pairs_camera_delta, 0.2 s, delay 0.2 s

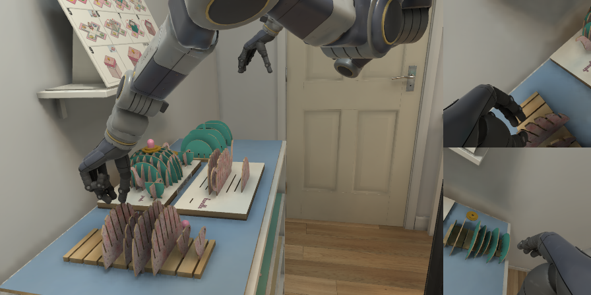R 118 -278 1181, 6 95 32, -82 -13 56, 96, tips 15 -12 123, 21 106 124, 4 106 125, -13 107 122, -28 104 102. L -216 99 676, 10 95 31, 93 2 -36, 13, tips 14 -33 124, 24 -61 126, 6 -61 125, -10 -40 66, -21 -39 60. Base. Camera 436, -6 -95 -32

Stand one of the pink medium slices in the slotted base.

R: position x=+0 y=+0 z=+0 rotation rx=-0.1 ry=+0.0 rz=+0.0 | L: position x=+1 y=+0 z=+2 grip=-1 thumb thumb_x=+0 thumb_y=+0 thumb_z=+0 index index_x=+0 index_y=+0 index_z=+0 middle middle_x=+0 middle_y=+0 middle_z=+0 ring ring_x=+0 ring_y=+0 ring_z=+0 little little_x=+0 little_y=+0 little_z=+0 | base forward=+0 left=+0 turn_left=+0.0
